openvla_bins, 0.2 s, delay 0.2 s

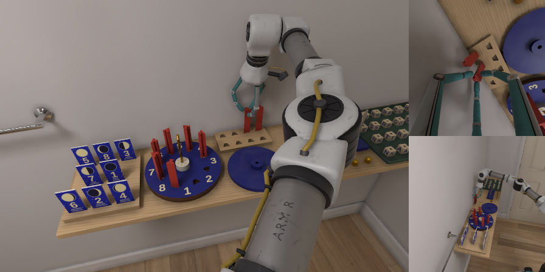R 150 -91 846, 2 59 81, -75 54 -38, 22, tips 0 -16 200, 15 9 200, -16 9 200. Base. Camera 592, -7 -77 -64

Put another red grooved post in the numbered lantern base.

128 128 128 128 128 128 0 128 127 128 125 126 128 127 128 128 128 128 128
